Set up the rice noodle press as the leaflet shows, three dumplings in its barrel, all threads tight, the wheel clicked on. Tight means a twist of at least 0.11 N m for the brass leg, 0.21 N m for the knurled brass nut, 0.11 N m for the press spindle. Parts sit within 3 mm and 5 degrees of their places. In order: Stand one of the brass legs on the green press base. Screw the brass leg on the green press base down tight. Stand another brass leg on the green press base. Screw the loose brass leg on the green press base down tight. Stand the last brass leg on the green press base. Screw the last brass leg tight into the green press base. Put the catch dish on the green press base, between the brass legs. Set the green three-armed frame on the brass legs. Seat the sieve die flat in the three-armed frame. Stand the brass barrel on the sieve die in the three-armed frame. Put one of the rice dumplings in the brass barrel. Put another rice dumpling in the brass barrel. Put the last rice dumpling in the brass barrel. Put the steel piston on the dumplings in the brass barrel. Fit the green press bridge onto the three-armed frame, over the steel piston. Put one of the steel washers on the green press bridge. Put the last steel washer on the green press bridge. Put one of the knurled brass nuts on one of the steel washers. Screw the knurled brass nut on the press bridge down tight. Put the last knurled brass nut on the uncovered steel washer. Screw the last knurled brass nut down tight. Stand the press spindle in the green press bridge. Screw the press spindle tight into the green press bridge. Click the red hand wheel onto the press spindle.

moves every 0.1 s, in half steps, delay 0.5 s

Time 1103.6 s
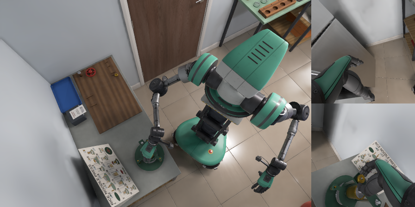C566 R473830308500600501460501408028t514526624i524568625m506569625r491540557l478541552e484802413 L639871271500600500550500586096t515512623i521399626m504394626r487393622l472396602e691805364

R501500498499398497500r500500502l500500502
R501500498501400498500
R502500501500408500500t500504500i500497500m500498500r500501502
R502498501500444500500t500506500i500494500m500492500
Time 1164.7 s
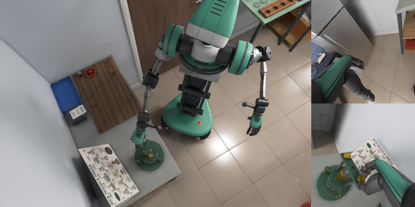C566 R458830329501600500440500420020t514529624i524563625m506564626r490543556l478542551e475813426 L642871362500600500519500598096t515512623i521399626m504394626r487393622l472396602e660805468

R499498502502512501500t499500500i500501500m500501501
R497498501500460500500t499499500i501501500m500502500e471524529
R497498501500422500500t500499500i500502500m500503500
R498498504500404500500t500499500i500503500m500503500
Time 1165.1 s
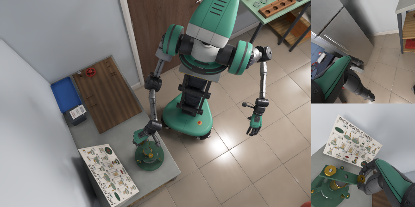C566 R458830328501600499401500486020t516529624i524563625m506564625r490543556l478542551e482803414 L642871362500600500518500598096t515512623i521399626m504394626r487393622l472396602e660805468

R501498503501400498500t500496500i500505500m500506500r500499501l500499501
R500496500501400498500i500505500m500504500r500498504
R501496498501402498500t500497500r500499504l501498505e447504549
R500496500498402499500r500499507l501499504
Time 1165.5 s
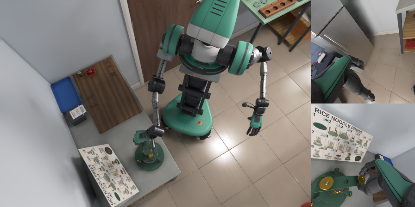C566 R458830328500600500402500481024t515526625i524564625m506565626r490543556l478542551e477805418 L642871362500600500519500598096t515512623i521399626m504394626r487393622l472396602e660805467

R499498502499402497500l501498504
R497498501499402497500r500499505l501498503
R498498499499402497500r500500502l501499503
R498498499499402497500r500500502l500500502
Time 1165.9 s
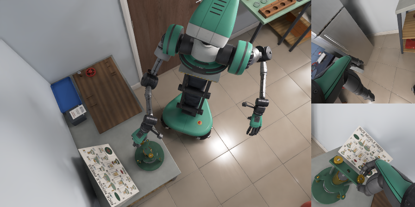C566 R458829329500600501440501420033t515523625i524570625m506571626r490541558l478541552e466810429 L642871362500600500519500598096t515512623i521399626m504394626r487393622l472396602e660805468

R498498499499404497500
R498498499499412497500l500501501
R500500500499422497500
R500500500498440499500t500505500i500496500m500495500
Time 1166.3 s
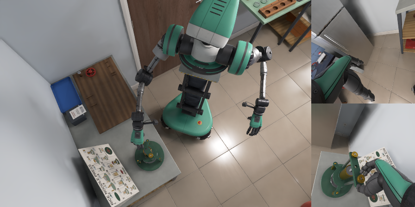C566 R458830329499600501509502400033t515523625i524571625m506571626r490540565l479538557e460805431 L642871362500600500519500598096t515512623i521399626m504394626r487393622l472396602e660805468

R500498500498470499500t500511500i500490500m500494500
R500498500500494500500t500505500i500492500m500494499
R499498502500506500500t500505500i500494500m500494500
R499500502500522500500t500503499i499497499m500498499
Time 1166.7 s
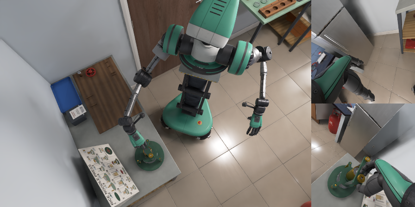C566 R458830329500600501570501429034t515523625i524571625m506571626r490540566l479539559e462793420 L642871362500600500519500598096t515512623i521399626m504394626r487393622l472396602e660805468

R497500501500550500500t501509497i499496498m500497498r500500498l500500499
R498500499500574500500t502514496i498493498m500494497r500500497l500500497
R500500500500588500500t502515496i498492498
R500498500499592502500m500493498r500500497
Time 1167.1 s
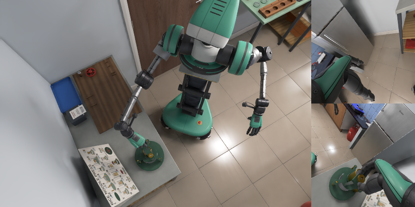C566 R459829328500600500583500444023t515528625i524565626m506566626r490540566l479539559e464789417 L642871362500600500518500598096t515512623i521399626m504394626r487393622l472396602e660805468

R501500498497594501500r500500497l501501498
R501500498498596499500i499491497l501501498
R503500499500596500500r500500497l501501498
R501500498500596500500m500495498l500500498
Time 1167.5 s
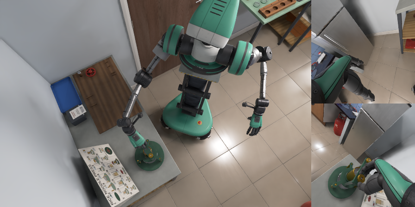C566 R458830329500600501552501415020t515530624i524565626m506565625r490540564l479539557e460801428 L642871362500600500518500598096t515512623i521399626m504394626r487393622l472396602e661805468

R501500498500596500500r500500497l500500498
R501500498502596501500
R498500499501598503500i498493498r500501498l500501498
R498498499501598503500
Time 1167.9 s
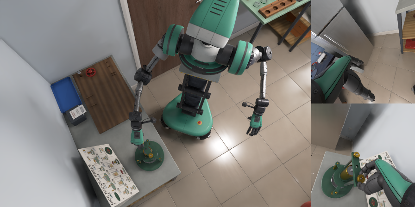C566 R458830329500600500483500401020t515530624i524564626m506564625r490540561l479540555e461808433 L642871362500600500519500598096t515512623i521399626m504394626r487393622l472396602e661805468

R498498499502596501500
R497498501502590501500t502511497i499495499m500496499
R497498501502556501500t501504499i500498499m500499499
R497498501502510501500t501500500i500501500m500501500
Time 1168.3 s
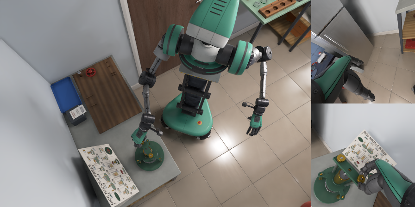C566 R458830329501600499422500437020t514529625i524564625m507564625r490540558l479540553e471808424 L642871362500600500518500598096t515512623i521399626m504394626r487393622l472396602e660805468

R497498501502460501500t500499500i500502500m500501500
R499498502502422501500t500499500i500503500m500502500
R499498502503404499500t500499500i500503500m500503500e439538563
R501500503501402498500t500496500i500505500m500506500r500499502l500499502
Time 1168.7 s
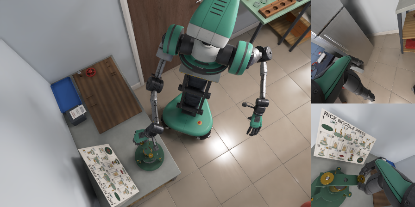C566 R459830328501600499400501499021t514529625i524564625m507564625r491541557l479541551e482801412 L642871362500600500518500598096t515512623i521399626m504394626r487393622l472396602e660805468

R502500501501402498500r500500504
R503500499501400498500m500503500r500499503l500499505
R502500501501400498500r499501505l500499503
R499498502499402497500t501500499
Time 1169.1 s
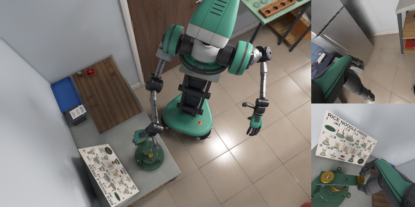C566 R458829328500600500407500464025t514526625i524566625m507566625r491541557l479541551e473807421 L642871362500600500519500598096t515512623i521399626m504394626r487393622l472396602e660805467

R497500501499402497500r500500503l500500502
R498502499501402498500r500500502
R498502499501402498500
R500500500500404496500r500500502l501500502
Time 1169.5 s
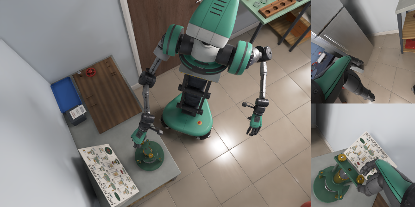C566 R458829328499600501455500411033t514522625i524570625m507571625r491540561l478540555e463809431 L642871362500600500519500598096t515512623i521399626m504394626r487393622l472396602e660805468

R501498498500412496500
R503500499499422497500r500499501
R502500501500440500500t500503500i500496500m500496500l500500501
R501498503500470500500t500509500i500490500m500490500
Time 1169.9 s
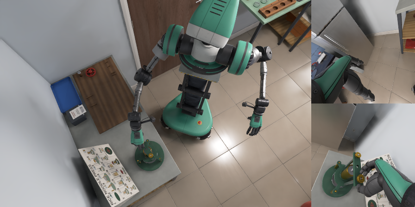C566 R458830329498600501527501404033t515523624i524570625m507571625r490541564l478540557e459803430 L642871362500600500519500598096t515512623i521399626m504394626r487393622l472396602e660805468

R500498500500494500500t500501500i500499500m500499500
R497500501500506500500t500506499i499498499m500498499r500500499l500500499
R497500501500520500500t501509498i499497499m499497498r500500497l501500497
R500500500500550500500t501514497i499493498m499493498
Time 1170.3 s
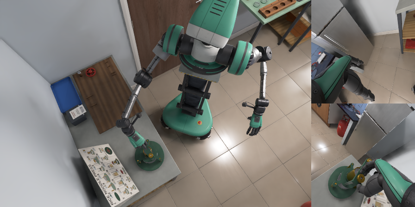C566 R458830328500600500578500438033t515523624i524570625m507571625r490540566l479539559e463790418 L642871362500600500519500598096t515512623i521399626m504394626r487393622l472396602e660805468

R500500500500574500500t501509498m500494499r500500497
R500500500498588499500t501510498m500495499r500500497l501500498
R500500500498594499500t501511497i499493498m500495498l500500498
R502500501500594500500r500500497l500500498
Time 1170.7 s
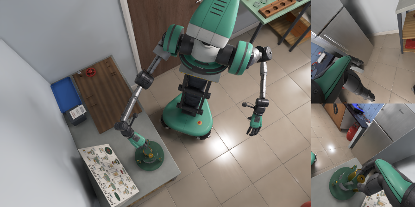C566 R458830328500600500581500441024t515528624i524567625m507567625r490540566l478539559e463791419 L642871362500600500518500598096t515512623i521399626m504394626r487393622l472396602e660805468

R503500499500594500500t501512497i499492499m500494498r500500497l500500498
R501500498500596500500l500501498
R501500498500596500500r500501497l500501498
R501502498499596502500
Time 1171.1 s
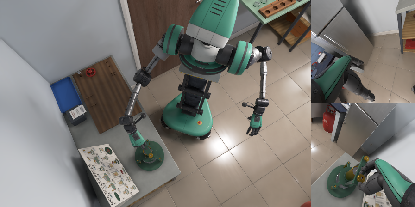C566 R458830329500600500536500407020t515530624i524565625m506565625r490540562l479539556e459804431 L642871362500600500518500598096t515512623i521399626m504394626r487393622l472396602e661805468

R501502498501596503500
R500500500502598501500t503513496i499494498m500495498r500501499l500501499
R498500499502598501500
R498500499502598501500
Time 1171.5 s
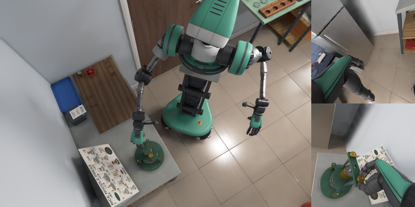C566 R458830329501600500466500406020t515529624i524565626m506564625r490540559l479540553e463809432 L642871362500600500519500598096t515512623i521399626m504394626r487393622l472396602e660805468

R498500499501590503500t502514496m499496499r499501499
R500500500501556503500
R499500502502520501500
hold
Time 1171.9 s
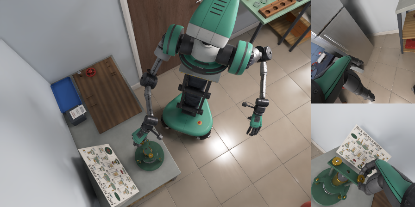C566 R458830329501600499412500453020t515529624i524564626m507564625r490541557l478541552e474807421 L642871362500600500518500598096t515512623i521399626m504394626r487393622l472396602e660805468

hold
R497500501
Rt502511497i499495498m500497498r500501500
Rt501504499i500498499m500499499
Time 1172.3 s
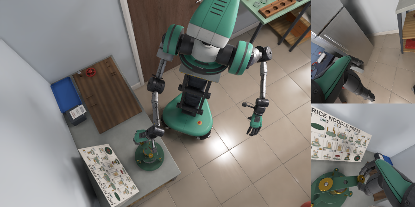C566 R459830328500600499400500503020t514529624i524564625m506564625r490542556l478541551e482800412 L642871362500600500519500598096t515512623i521399626m504394626r487393622l472396602e660805468

R497500501502492501500t500499500i500501500m500501500r500499500
R498498499503460499500t500499500i500501500r500499500
R498498499501424498500t500499500i500502500m500502500e448538552
R499500502501406498500t500498500i500503500m500503500
R501500503501402498500t500496500i500504500m500505500
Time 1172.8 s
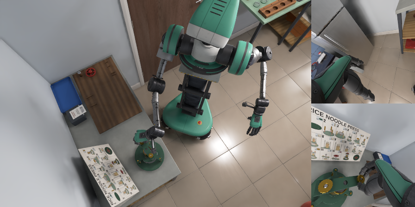C566 R459830328500600499400500503020t515529624i524564625m506563625r490542556l478542551e482800412 L642871362500600500518500598096t515512623i521399626m504394626r487393622l472396602e660805468

R502498501501402498500
R500498500499402497500t500498500i500503500m500503500r500500501l500499501
R500498500499402497500m500502500r500499502l500499504
R500498500499402497500r500499506l500499503
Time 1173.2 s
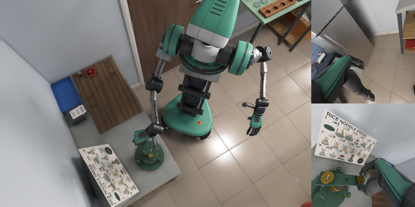C566 R458830328500600500406500466024t515526624i524566625m506565625r490541556l478541551e473806421 L642871362500600500519500598096t515512623i521399626m504394626r487393622l472396602e660805467

R500500500499402497500r500499505l501498504
R498500499499402497500m501500500l501498503
R498500499499402497500r500500502l501499503
R500502500501404498500r500500502
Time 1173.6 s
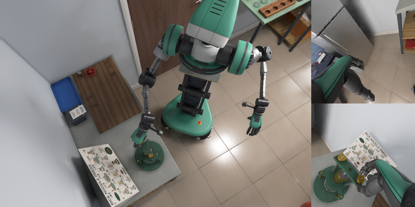C566 R458829329500600501453500412032t515523624i524570625m506570625r490541557l478541552e463809431 L642871362500600500519500598096t515512623i521399626m504394626r487393622l472396602e660805467

R500500500501412498500r500500502l500500502
R500500500499422497500r500500502
R500500500499436497500t500503500i500497500m500497500r500500502l500500502
R502498501500466500500t500509500i500491500m500491500
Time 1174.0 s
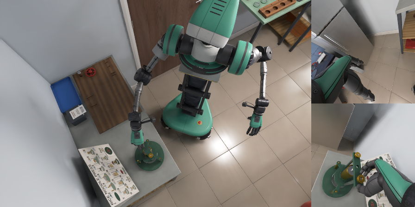C566 R458830329499600501525501403033t515523624i524571625m506571625r490540562l479539557e459803430 L642871362500600500518500598096t515512623i521399626m504394626r487393622l472396602e660805468

R502498501500492500500t501501500i499500500m499500500
R499500502500506500500t501505499i499498499m500498499r500500499l501501499
R497500501500520500500t501508498i499497499m500497499r500500497l501500497
R498500499500548500500t501514497i499492499m500493498l501500497
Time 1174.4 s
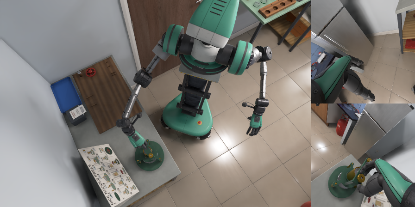C566 R458830329500600500578500437033t515523624i524570625m507570625r490540565l478539559e463790418 L642871362500600500518500598096t515512623i521399626m504394626r487393622l472396602e660805468

R500500500500576500500r500500497l501500497
R502500501500590500500i499493498m499494498r500500497l501500497
R502500501500594500500t502512497i499492498
R503500499499594502500r500500497l500500498
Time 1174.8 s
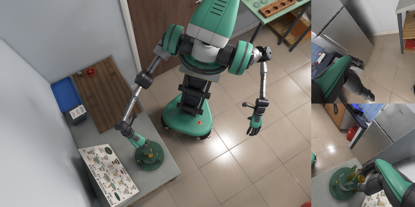C566 R458830328500600500581500441024t515528624i523567625m506567625r490540565l479539559e463791419 L642871362500600500518500598096t515512623i521399626m504394626r487393622l472396602e660805468

R501500498497594501500r500501497l500500498
R501500498498596499500
R501500498500596500500i499493498r500501498l500501498
R501502498502596501500
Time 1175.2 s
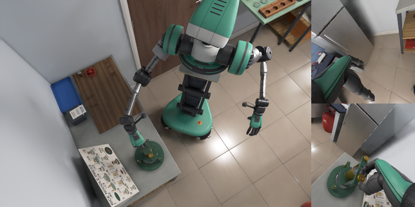C566 R458830329500600501536501407020t515530624i523566625m506565624r490540561l479539555e459803431 L642871362500600500518500598096t515512623i521399626m504394626r487393622l472396602e660805468

R501500498501596503500
R499500497501598503500r500501499l500501499
R499500497500598500500
R498500499502596501500
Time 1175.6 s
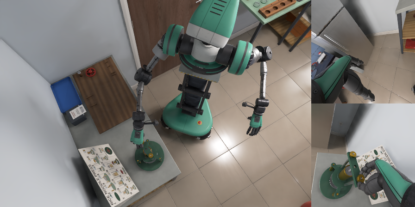C566 R458830329501600500465500406020t515530624i524565625m506564624r490541558l479539553e462808432 L642871362500600500519500598096t515512623i521399626m504394626r487393622l472396602e660805467

R498500499501590503500t502510498i499495499m500498500
R498500499501556503500t501504499i500499500m500499500
R497500501502510501500t501500500i500501500m500501500
R497500501503460499500t501499500i500502500e468518526
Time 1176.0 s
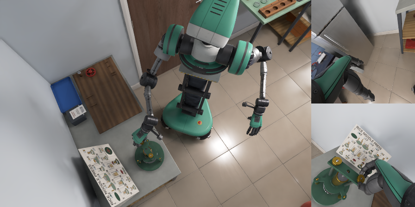C566 R458830329501600499412500453020t515529624i524565625m506563624r490541557l479541552e474807421 L642871362500600500518500598096t515512623i521399626m504394626r487393622l472396602e660805468

R497500501503422499500t501499500i500502500m500502500
R499500502503404499500t500498500i500503500m500503500
R499498502503400499500t500497500i500504500m500504500
R500498500503400499500t500497500i500503500
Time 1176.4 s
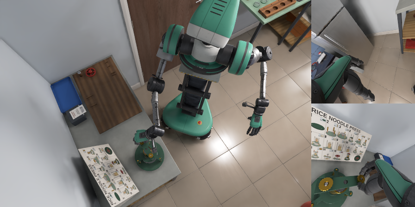C566 R459830328500600499400500502021t514529624i524565625m506564625r490542557l478541551e481801413 L642871362500600500519500598096t515512623i521399626m504394626r487393622l472396602e660805468

R502498501501400498500
R500500500501402498500m500501500r500500503l500499503
R497500501501402498500m500502501r500499504
R497500501500402496500i500501500m501502501l501498504
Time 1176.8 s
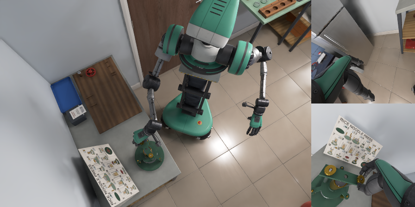C566 R458830328500600500415500448026t515526624i524568625m506566625r490542557l478541551e469808425 L642871362500600500519500598096t515512623i521399626m504394626r487393622l472396602e660805468

R498500499500402496500r500499506l501499505
R498500499499400497500
R498498499499402497500
R500498500499412497500r499500502l500500502
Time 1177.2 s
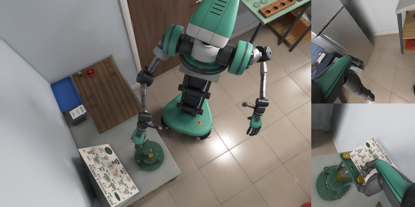C566 R458830329499600501472500404031t515523624i524570625m506569625r490541558l478540553e461807433 L642871362500600500518500598096t515512623i521399626m504394626r487393622l472396602e660805468

R500498500499422497500
R500500500500438500500t500505500i500496500m500495500r500500501
R502498501500470500500i500490500
R502498501500496500500t500505500i500490500m500494500e509500493
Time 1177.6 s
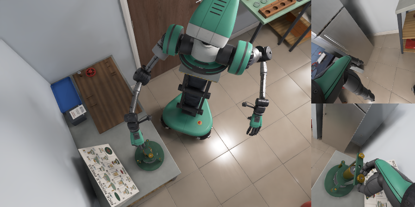C566 R458830329499600501544501410032t515523624i524571625m506570625r491540565l479539558e459800427 L642871362500600500519500598096t515512623i521399626m504394626r487393622l472396602e660805468

R499500502500506500500t500505500i500500499m500497500
R499500502500520500500t500502500i500502499m500500499
R497500501500550500500t501505499i499495499m500498499r500500499l500500499
R500502500500574500500t501509497i499491499m500494498r500500497l500500497
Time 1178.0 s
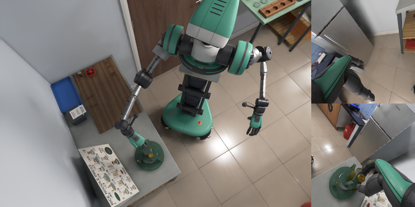C566 R458830328500600500583500444028t515525624i524569625m507568626r490540566l479539560e463788417 L642871362500600500518500598096t515512623i521399626m504394626r487393622l472396602e660805468

R502500501500586500500t501507498l501500497
R502500501500594500500t502509497r500500497
R502500501498596499500t503510497r500500497l501501497
R502500501497596501500t504512497i499492498m499495498
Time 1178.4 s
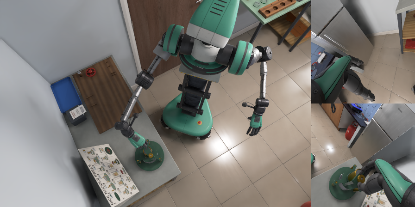C566 R458830328500600500576500435023t514529625i524567625m507566625r490540566l479539560e462795422 L642871362500600500518500598096t515512623i521399626m504394626r487393622l472396602e660805467

R502500501499596502500t504514497m499494498r500500497
R503500499501596503500r500500497l500500498
R503500499502596501500t503513496i498491497l500500498
R503500499502596501500m500495498r500501497l500500498
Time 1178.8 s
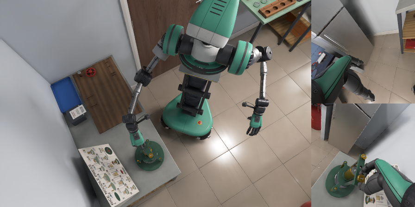C566 R458830328500600501519501402020t514529624i524564626m507564625r490540563l479539557e461807432 L642871362500600500518500598096t515512623i521399626m504394626r487393622l472396602e660805467

R501500498501596503500
R501500498501596503500
R501498498501596503500t503514496m500496499r499501499l500501499
R500498500501590503500
